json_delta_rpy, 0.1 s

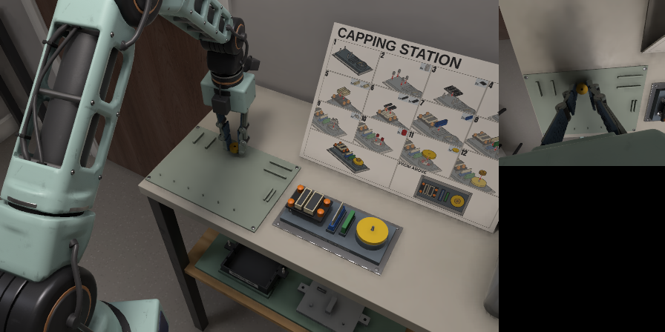R 540 -211 36, 0 1 -100, -41 -91 -1, 25. Base. Camera -205 -255 775, 67 1 -74, -5 -100 -6

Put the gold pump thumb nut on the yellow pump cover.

{"arm": {"position": {"x": -7.7, "y": -7.2, "z": 14.9}, "rotation": {"roll": 0.0, "pitch": 0.0, "yaw": 2.4}, "grip": 0.12}}
